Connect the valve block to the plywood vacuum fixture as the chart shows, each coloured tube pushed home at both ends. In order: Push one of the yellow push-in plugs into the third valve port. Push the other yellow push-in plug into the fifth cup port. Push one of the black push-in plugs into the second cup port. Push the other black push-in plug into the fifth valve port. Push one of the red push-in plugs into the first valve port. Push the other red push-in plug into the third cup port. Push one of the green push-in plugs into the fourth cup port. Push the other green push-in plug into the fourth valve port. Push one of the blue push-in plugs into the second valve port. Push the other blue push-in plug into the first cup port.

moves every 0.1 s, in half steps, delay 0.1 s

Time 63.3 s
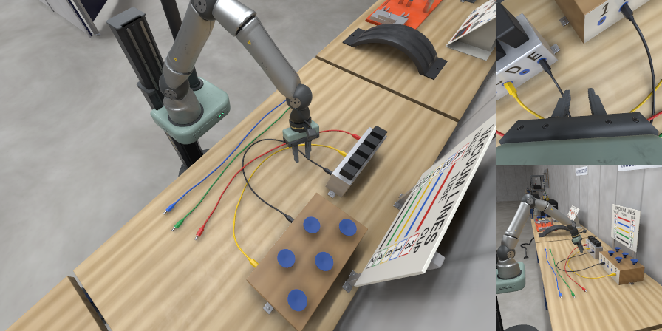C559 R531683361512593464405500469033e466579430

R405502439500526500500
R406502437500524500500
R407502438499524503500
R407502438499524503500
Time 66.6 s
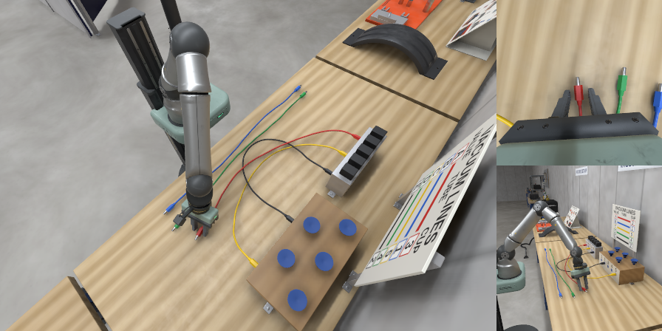C559 R446704306483593466411500545033e456588392

R500498500500500500466
hold
R500500500
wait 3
R503486501500498500500
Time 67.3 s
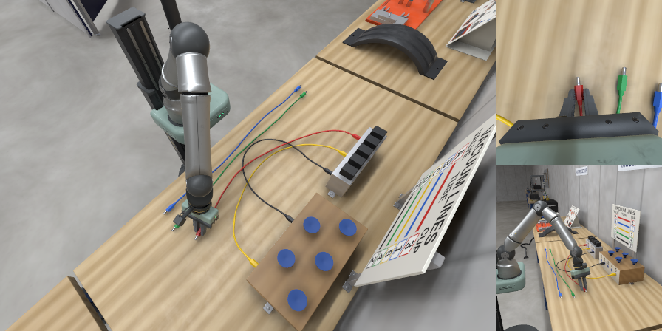C559 R446703306483593466411500545015e456588392

R506472501500496500500
R514456500500486500500
R525446498500476500500
R533444500500470500500
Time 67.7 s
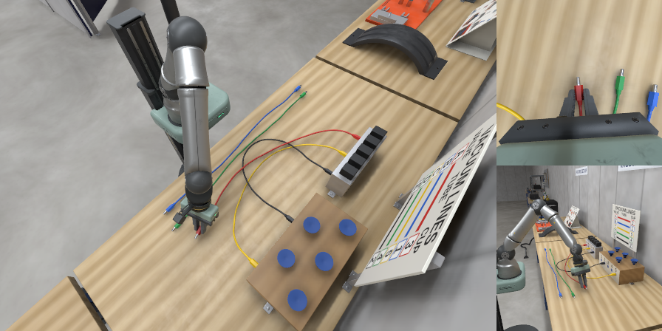C559 R448698306485593466408500540015e454585395

R542450502500466500500
R549464502500462500500
R557476504500462500500
R563488503500462500500
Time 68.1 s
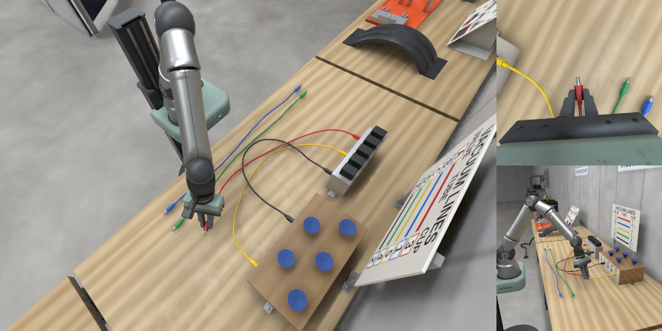C559 R456687306494593463401500515015e448579400

R569496504500462500500
R570500506501462497500
R570500506501462497500
R569500504500462500500
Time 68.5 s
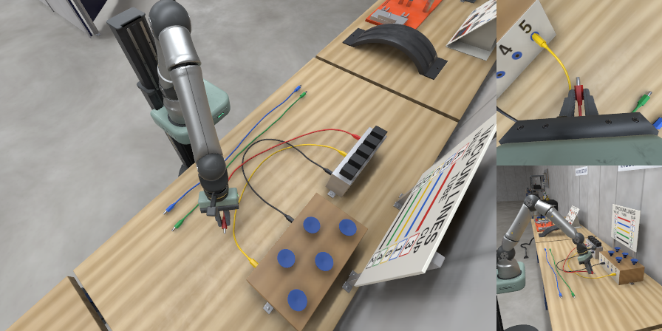C559 R471686307505593463401500486015e446579399

R570500506500462500500
R569500508500462500500
R570500506500462500500
R570506503500462500500
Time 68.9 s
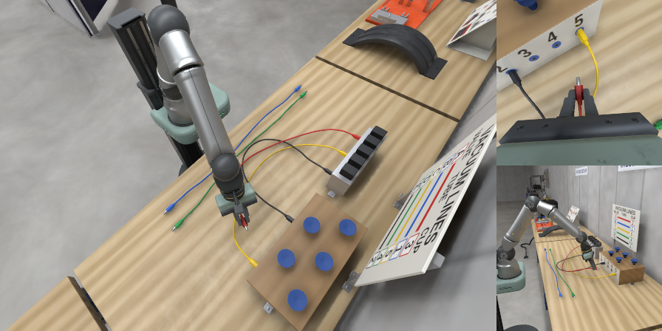C559 R487685309516593466410500457015e445580396

R566510499501462497500
R560520490501464497500
R553526483500468500500
R541522483500478500500
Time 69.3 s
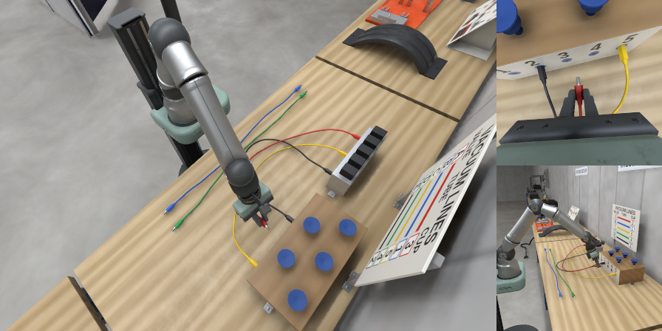C559 R501688308525593472426500433015e446585389

R526514486499488498500
R512506490499494498500
R505502497
hold
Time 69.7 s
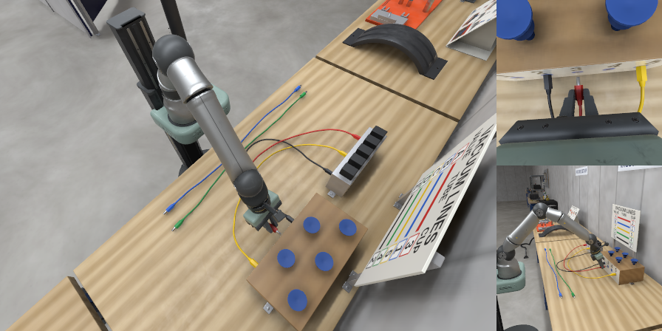C559 R508692305529593475434500425015e447590383

hold
hold
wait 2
R502500496
R506502494
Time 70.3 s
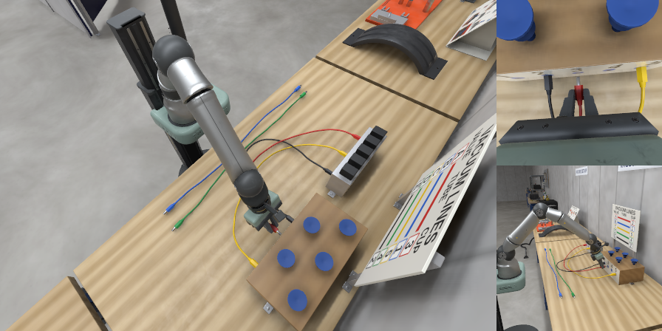C559 R508691305529592475434500425015e447590383

R507502493
R507500493
R507500493
R507502493
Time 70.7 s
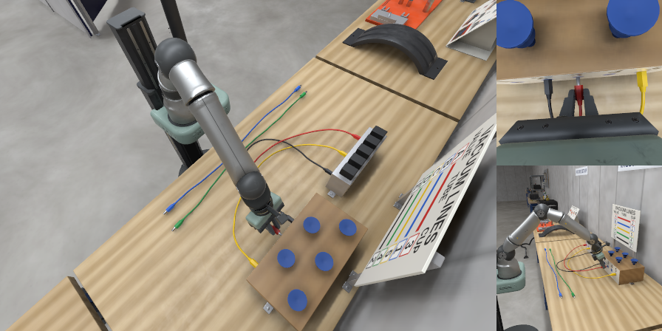C559 R510692303529592475434500425015e449592382

R507500493
R509500492
R511500491
R512500490
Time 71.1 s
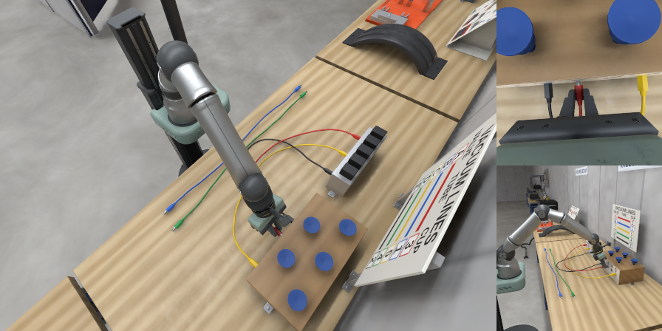C559 R511692302529593475434500425015e449592381

R512500490
R514502489
R514502489
hold
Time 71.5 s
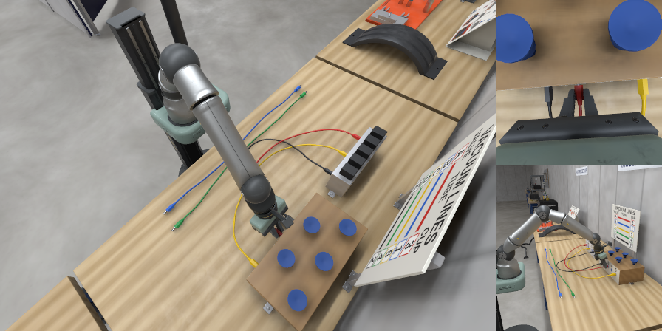C559 R513692301528593476434500425015e451594380

hold
R503500498
R498500501
R498500504
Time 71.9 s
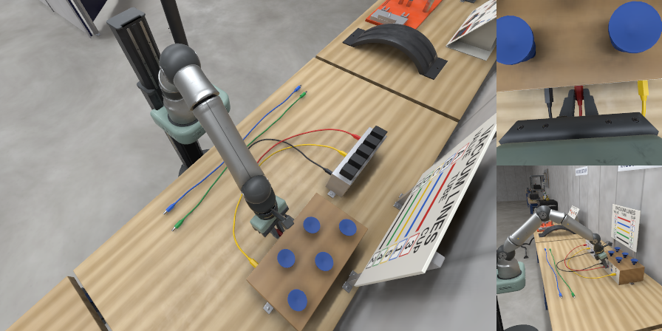C559 R513692301528593475434500425015e450594380

hold
R498500504
hold
R500500500500500500500
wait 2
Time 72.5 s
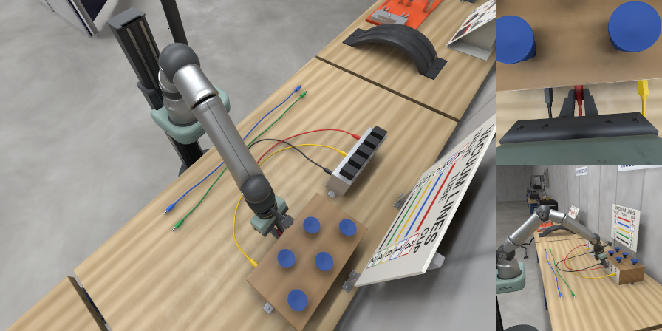C559 R513692301529592475434500425015e450594380

hold
R500500500500500500518
hold
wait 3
R495492503
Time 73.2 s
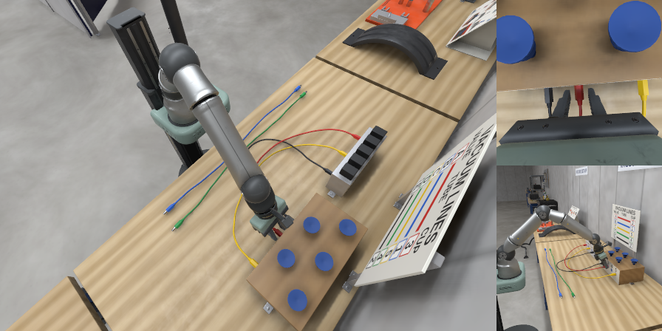C559 R513692301529592475434500425033e450593380

R490484506500502500500
R478474514500508500500
R464466518501516502500
R449464520501526502500
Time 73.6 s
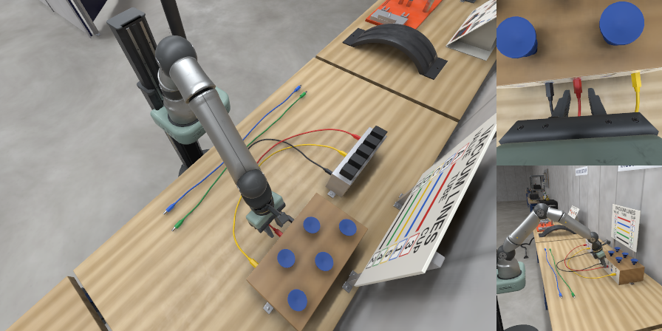C559 R509687303528592473431500428033e449590383

R439474520500534500500
R431486515500538500500
R428494510501538502500
R428500505501538502500
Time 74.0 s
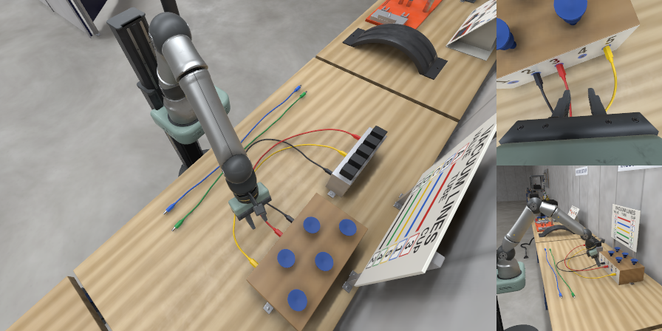C559 R493682307519592467412500452033e446581395

R425504505500538500500
R425504505500538500500
R425502505501538502500
R425502505501538502500
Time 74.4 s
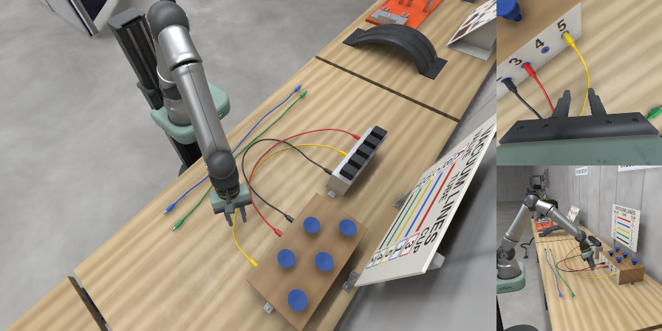C559 R478683308510593463403500476033e445579399

R423504506500538500500
R423504506500538500500
R425502505501538502500
R425502505501538502500
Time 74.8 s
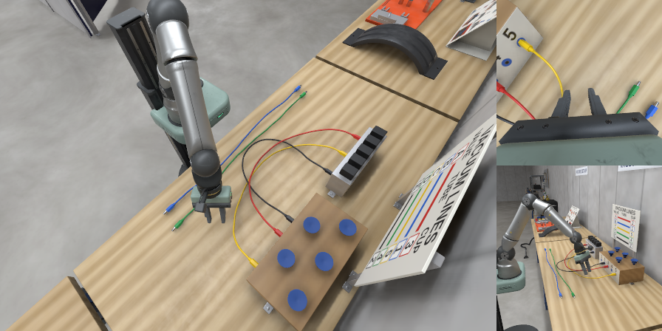C559 R461684309499593462400500505033e445577402

R425504505500538500500
R424504508500538500500
R424504508501538502500
R427510508501538502500
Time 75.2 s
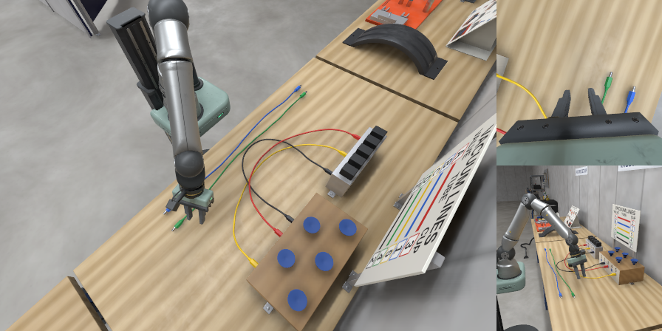C559 R444684310488593465406501534033e445576404

R429516507500536500500
R438522506500532500500
R448528507500528500500
R464524506500520500500
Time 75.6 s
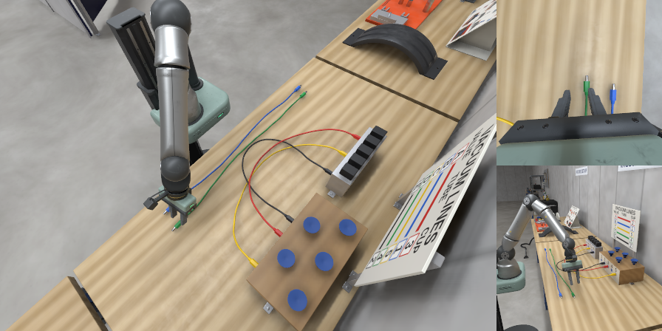C559 R430688312479593469418500557033e446578401

R482512505501510502500
R494504502501504502500
hold
hold
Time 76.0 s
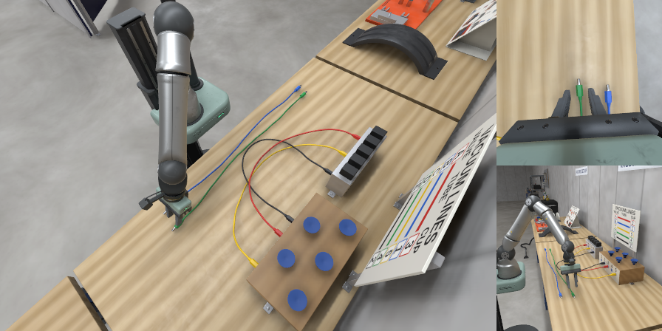C559 R426691312476593472423500563033e448579399

R500500500
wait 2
R500516500
R500534500
R500546500
R500550500
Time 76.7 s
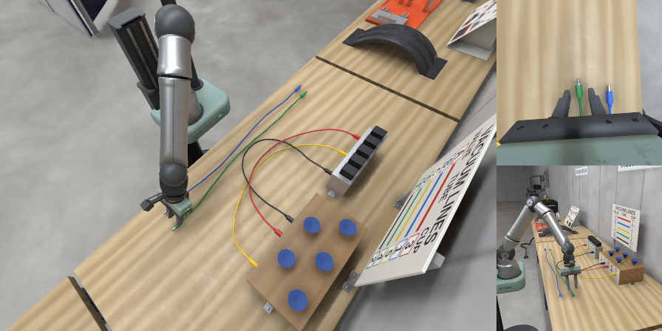C559 R426696312476593472423500563033e450582396

R500542500
R500526500
hold
R500502500
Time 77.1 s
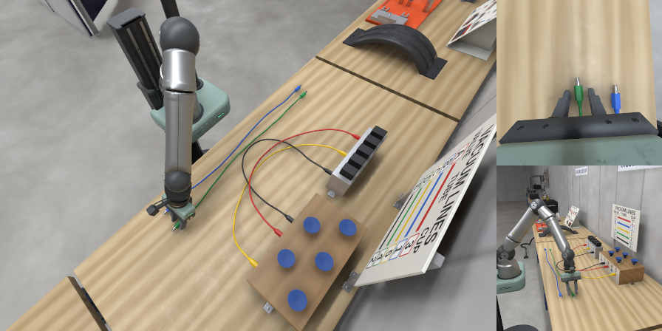C559 R426703313476593472423499563033e451585392

R500500500497500499466
hold
R500498500500500500500
hold
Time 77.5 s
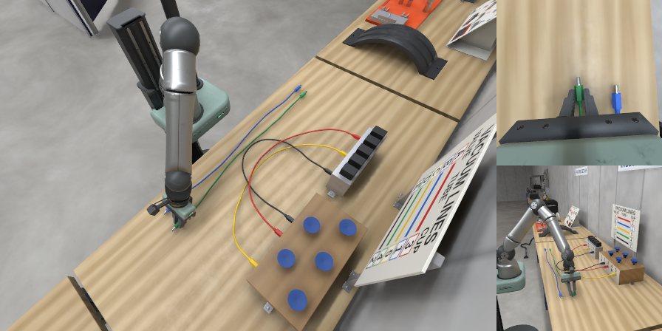C559 R426704313476593471423500563016e451585392

hold
hold
R503482498500496500500
R510460496500490500500
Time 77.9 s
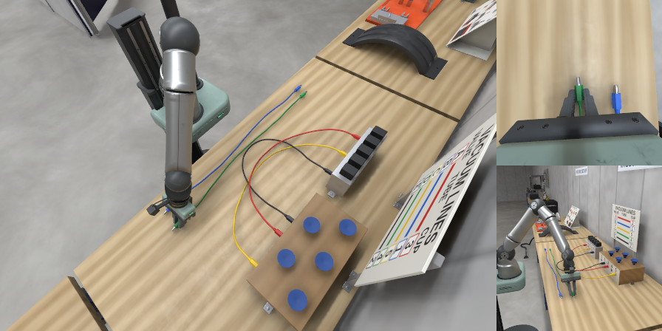C559 R426702312477593470422500562016e450584393

R518448495500482500500
R529448493500474500500
R537450491500468500500
R540456489500466500500
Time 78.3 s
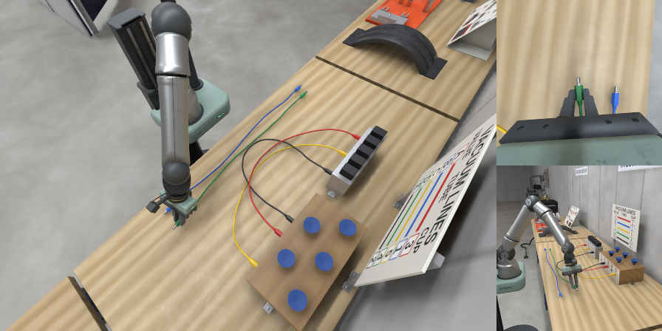C559 R431692311481593467413500550016e447579398

R547470489500464500500
R554482487500464500500
R560490486500466500500
R562496487500464500500
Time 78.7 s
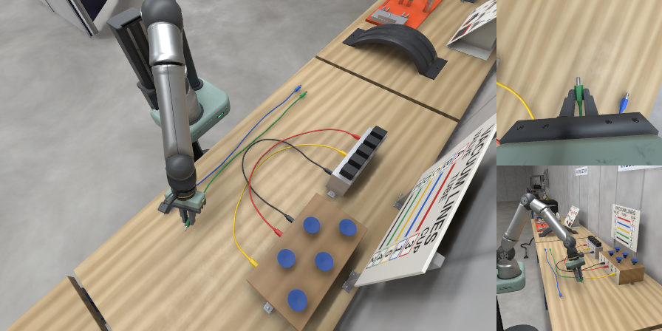C559 R442686309491593463403500524016e442576402

R564500485500464500500
R564502485500464500500
R564500485501464497500
R562500487501466497500
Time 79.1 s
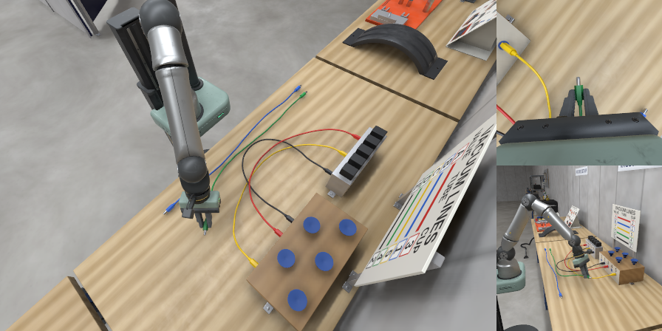C559 R456686305501593462400499496016e441577399

R562500487500466500500
R565500487500464500500
R565500487500464500500
R564500488499464498500
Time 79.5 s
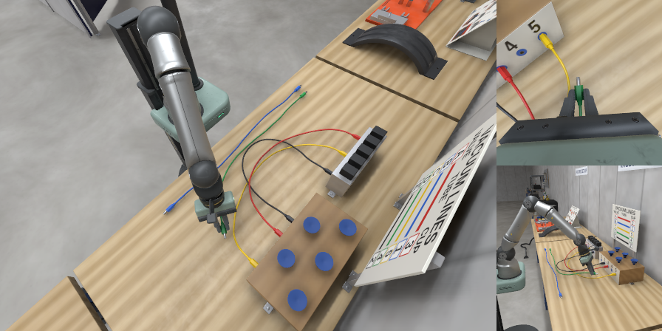C559 R471686302511593464405500470016e440579394

R564500488499464498500
R562500487500464500500
R563508484500464500500
R559514481499466498500
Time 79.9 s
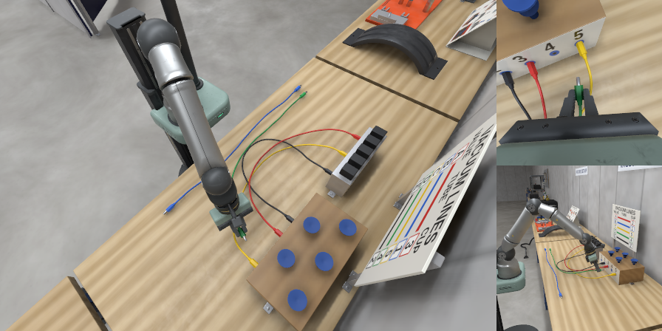C559 R485686300521593469417500444016e440583388

R554520480499468498500
R547524477500472500500
R534520479500482500500
R521512484500490500500
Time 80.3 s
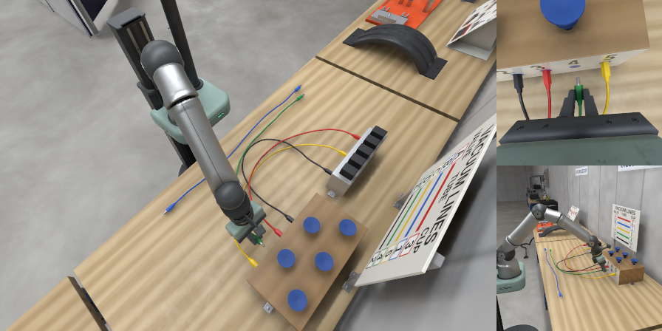C559 R496691295527593474432500427016e441590379

R510504494
R505502497
hold
hold
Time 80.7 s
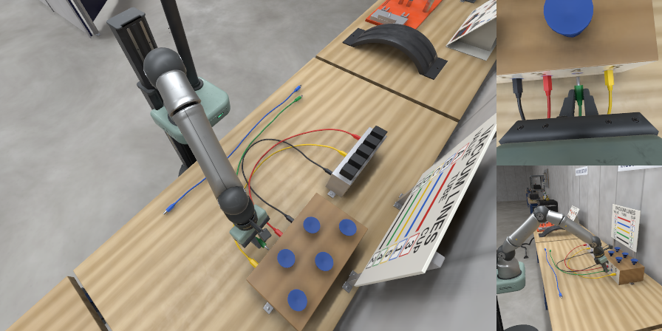C559 R498692293528593475434500425016e442593376

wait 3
R502500499500498500500
R505502497
R506502494
R507500493
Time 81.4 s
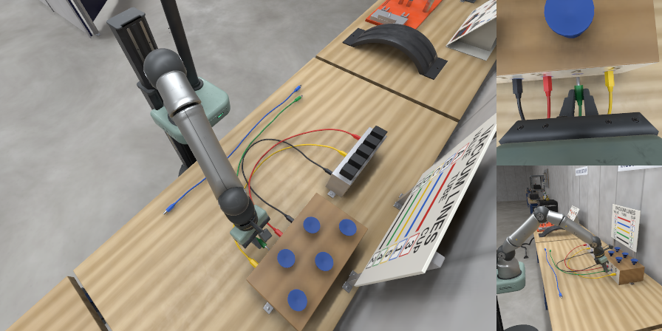C559 R499692293528593475434500425016e442594376

R507500493
R507500493
R509500492
R509500492
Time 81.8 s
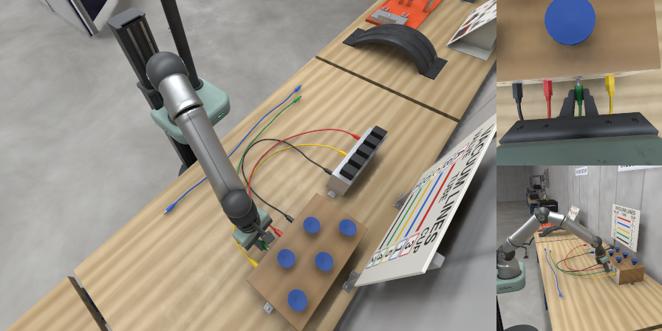C559 R501692291528593475434500425016e443596375

R511500491500500500500
R511500491
R511500491
R514500489
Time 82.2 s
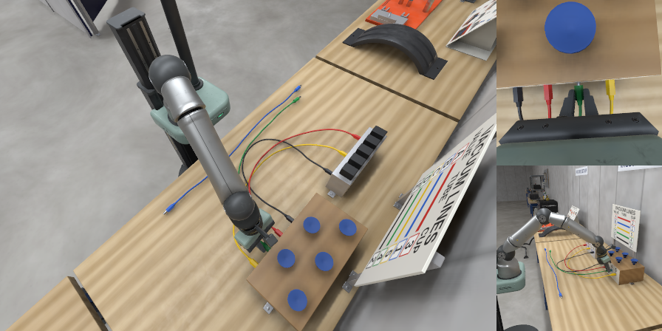C559 R502692290528593476434500425016e444597374

R513500487
R512500490
hold
hold
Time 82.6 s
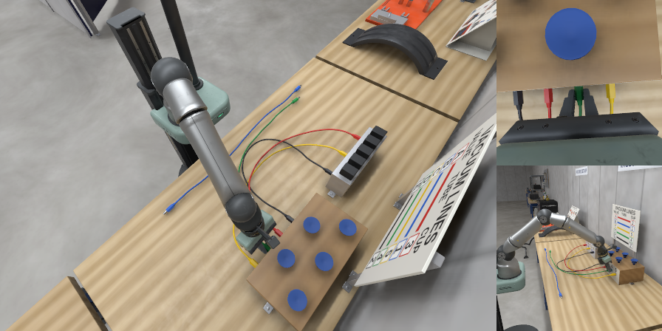C559 R503692290527593476434500425015e445598373

R503500498
R498500501
R498500504
hold
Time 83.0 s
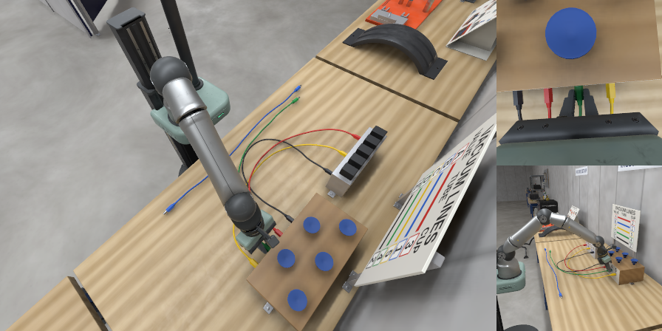C559 R503692290528593475434500425015e445597374

hold
R500500500500500500500
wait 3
R500500500500500500518
hold
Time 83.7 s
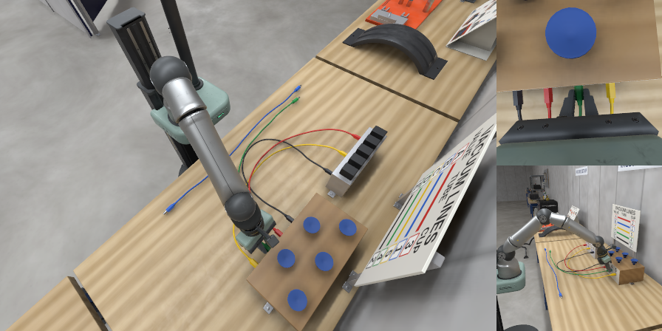C559 R503692290528593475434500425015e445597374

hold
hold
R498498501
R496492505
R492482514500496500500
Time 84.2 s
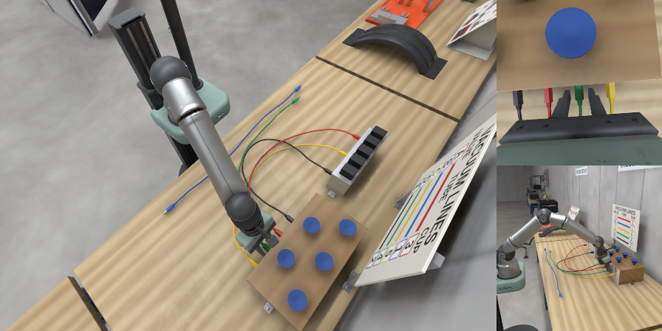C559 R502691290528593475434500425033e444597374

R487468532500492500500
R485460552500488500500
R492464576500482500500
R506476596503476501500
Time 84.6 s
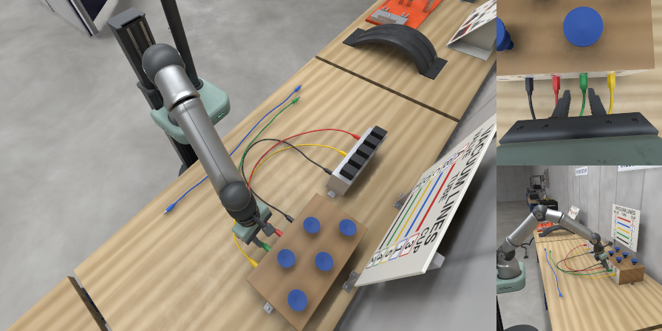C559 R500685297530593476438500421033e440590379

R519490604503474501500
R528500608500472500500
R531502608500472500500
R532500610501472502500
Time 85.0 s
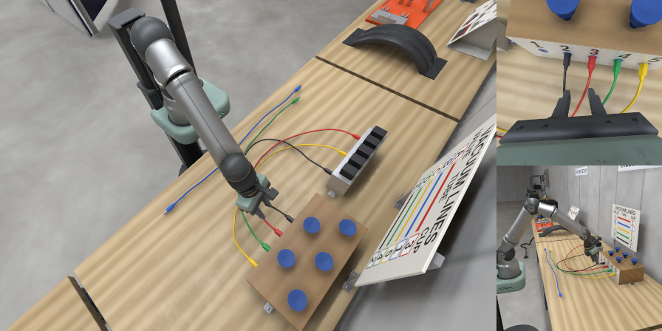C559 R503683319534593483455500411033e436581390

R533502609503474501500
R533502609502474499500
R530502607500472500500
R531502608500472500500
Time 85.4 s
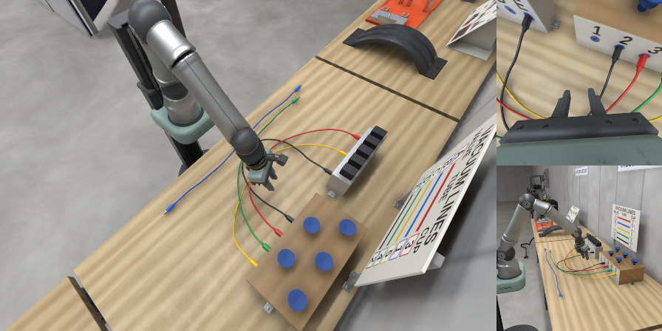C559 R510683343536593490474500403033e435576399

R532502610502474499500
R531502608500474500500
R530502607500472500500
R531500608503472501500
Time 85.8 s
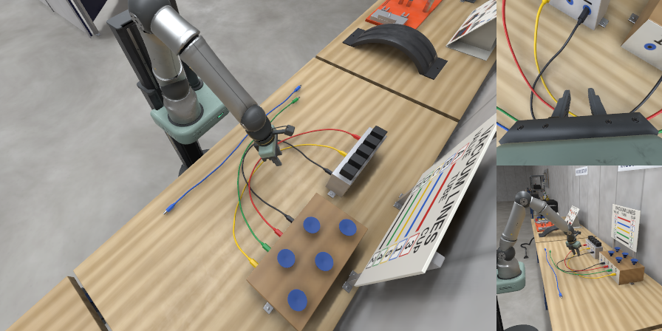C559 R517683368538593497495499400033e435572406

R529502609503474501500
R531502608500474500500
R531502608500472500500
R531502608500472500500
